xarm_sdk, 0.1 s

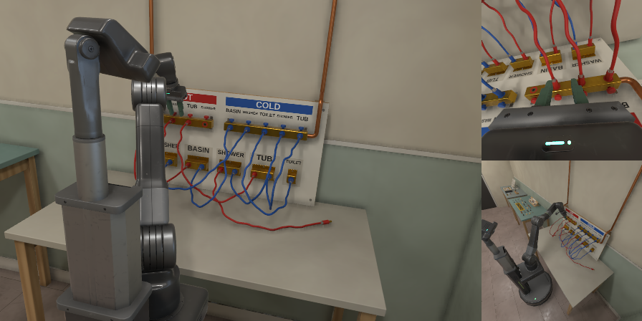R 713 207 1186, 40 -4 -92, 12 99 0, 36. Base. Camera -701 -381 1531, 92 19 -34, 23 -97 6
arm.set_servo_cartesian([712.6, 207.2, 1185.8, 179.8, 23.8, 173.3])
arm.set_gripper_position(281)
base.move(0.0, 0.0, 0.0)

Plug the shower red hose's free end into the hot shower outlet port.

arm.set_servo_cartesian([680.7, 149.1, 1181.2, 180.0, 23.3, 170.8])
base.move(0.1, 0.0, 0.0)
